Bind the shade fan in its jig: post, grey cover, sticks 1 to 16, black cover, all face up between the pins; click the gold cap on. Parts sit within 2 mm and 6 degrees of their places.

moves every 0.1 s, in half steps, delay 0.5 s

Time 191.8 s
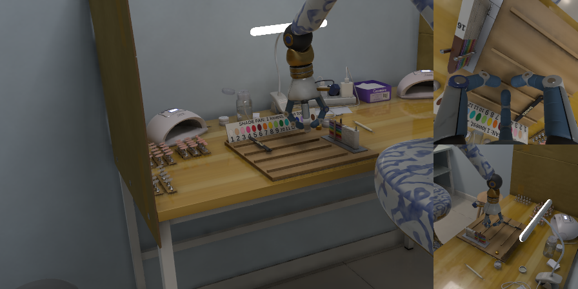C519 R547602565508600502407508464020t500482633i516509633m484509632e578490513

R471512503500500504500
hold
hold
R502500501
hold
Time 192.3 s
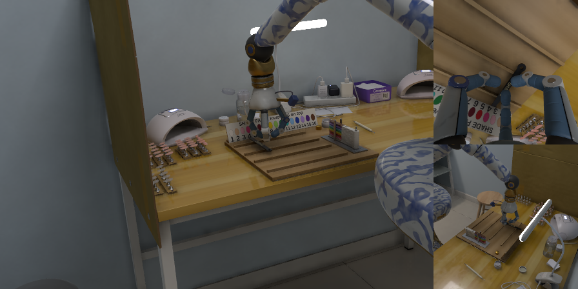C519 R522608567503600500407503464020t500482633i516509633m484509632e567503517

hold
R502508501
R504516502
R502516501
R500510500
R500504500
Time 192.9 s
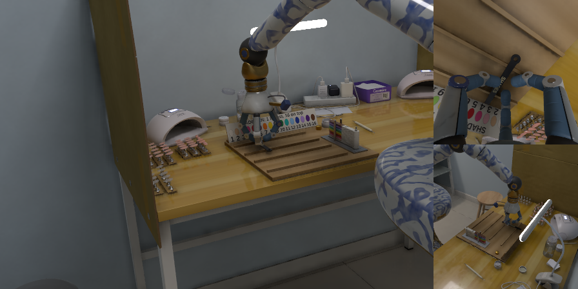C519 R520609567502600501407502464020t500482633i516509633m484509632e567504517

hold
hold
Rt500503500i497498500m502499500
Rt500505500i495497500m504498500
Rt500505500
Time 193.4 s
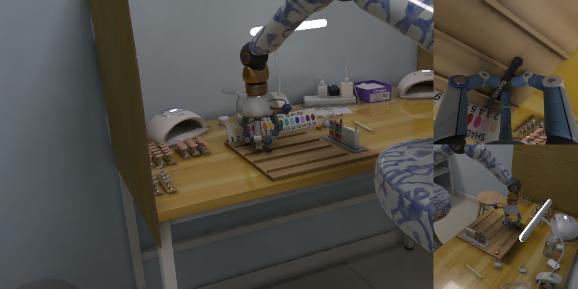C519 R520612567502600500407502464020t500482633i516509633m484509632e566505518

Rt500499500i499499499m504497500
Rt500499500m504497500
Ri501499499m505496500
hold
Rt500502499i498498499m502498498
Rm501498497
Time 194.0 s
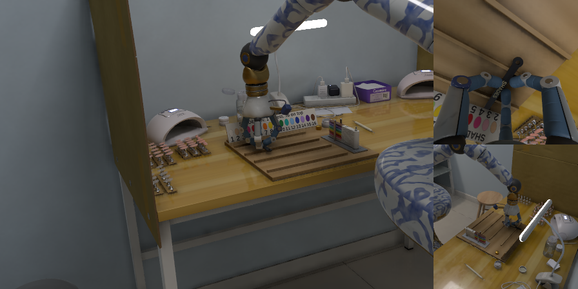C519 R520612568502600501407502464015t500485633i512508634m487509633e566505518

hold
hold
R500494500
R503486499
R521478496
